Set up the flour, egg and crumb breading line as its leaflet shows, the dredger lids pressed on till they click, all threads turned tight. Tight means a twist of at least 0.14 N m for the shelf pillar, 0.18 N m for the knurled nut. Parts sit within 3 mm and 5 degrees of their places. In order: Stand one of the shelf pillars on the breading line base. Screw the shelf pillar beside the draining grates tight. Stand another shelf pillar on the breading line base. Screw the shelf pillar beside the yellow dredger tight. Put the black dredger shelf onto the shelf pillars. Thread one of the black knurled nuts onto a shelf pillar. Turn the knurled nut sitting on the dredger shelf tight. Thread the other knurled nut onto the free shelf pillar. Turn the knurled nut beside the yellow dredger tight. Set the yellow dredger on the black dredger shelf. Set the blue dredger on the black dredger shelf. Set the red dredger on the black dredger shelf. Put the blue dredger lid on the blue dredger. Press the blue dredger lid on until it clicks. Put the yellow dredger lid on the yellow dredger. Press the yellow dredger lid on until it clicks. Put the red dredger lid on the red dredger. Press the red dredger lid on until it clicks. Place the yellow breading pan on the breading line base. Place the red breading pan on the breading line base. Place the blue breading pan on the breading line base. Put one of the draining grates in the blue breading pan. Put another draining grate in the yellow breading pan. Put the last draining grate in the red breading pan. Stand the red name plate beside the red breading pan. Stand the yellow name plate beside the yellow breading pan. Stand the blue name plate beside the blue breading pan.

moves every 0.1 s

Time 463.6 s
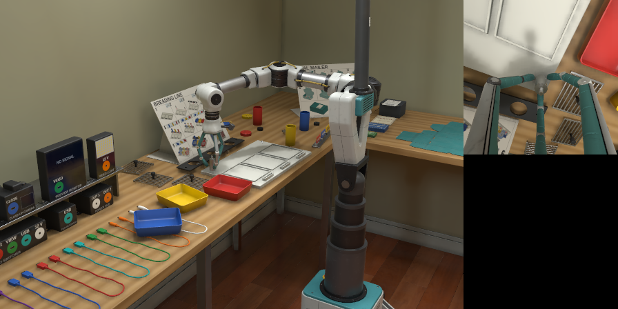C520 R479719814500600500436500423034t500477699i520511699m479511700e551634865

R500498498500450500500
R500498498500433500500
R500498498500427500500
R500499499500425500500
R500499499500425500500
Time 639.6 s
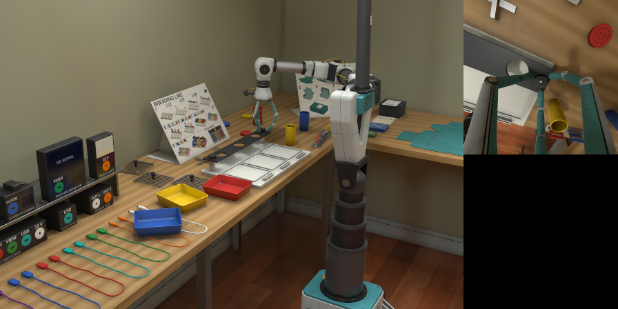C520 R535708901500600500554500584041t500473699i523514700m477513699e623643915

R500498499500425500500
R501499499500425500500
R501499499500425500500
R501499499500425500500
R501498498500425500500t500502500i498499500m501499500
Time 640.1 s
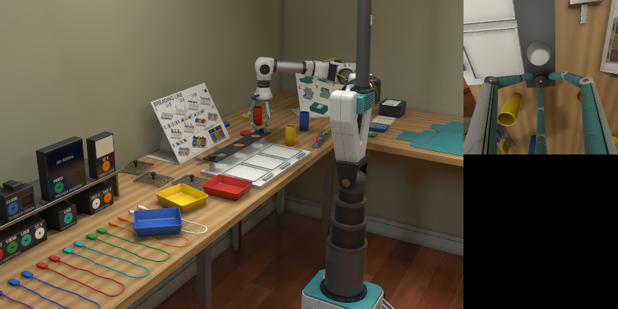C520 R535708901500600500451500587041t500473699i523514700m477513699e623642915

R500499498500425500500t500505500i495497500m504498500e500499500
R500499498500426500500m504498500
R500499499500444500500t500505500i495497500m504498500
R500498499500467500500t500502499i497498499
Rt500510497i487493496m512493496
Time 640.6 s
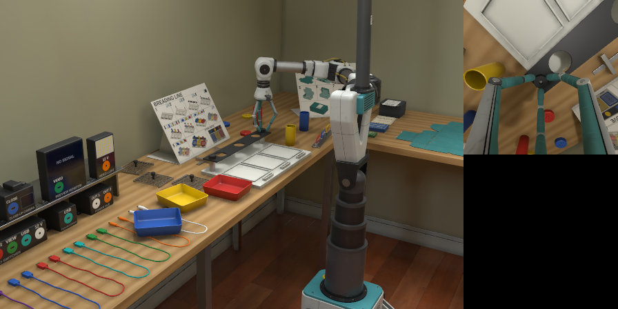C520 R535708901500600500403500524029t500479699i518510700m481511699e623642915

Rt500512496i483490494m516491494
Rt500512496m516491494
R501499498t500511497
R501499498500510500500i484490494m514492495
R501499498500532500500t500511497m515491495
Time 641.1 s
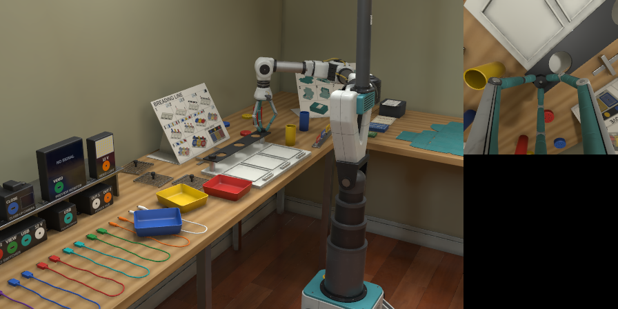C520 R535708901500600500404500528026t500481698i517510699m483510699e623642915

R500499499500554500500
R500499499500568500500e500500500
R500499499500573500500t500513496i482489493m517490494
R500498498500575500500t500515496i479487492m519489493
R500498498500576500500t500516495i477486491m521488492
